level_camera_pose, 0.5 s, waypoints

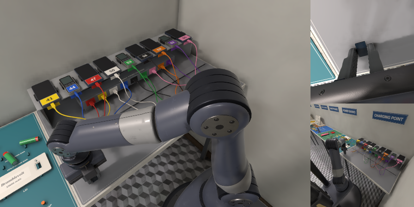R -213 585 230, 0 100 -1, 77 1 63, 21. Base. Camera 597, -2 73 68, 100 2 0
R447646307500600499577501563021 B500500500

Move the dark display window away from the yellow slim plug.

R447642308500600499577501564027
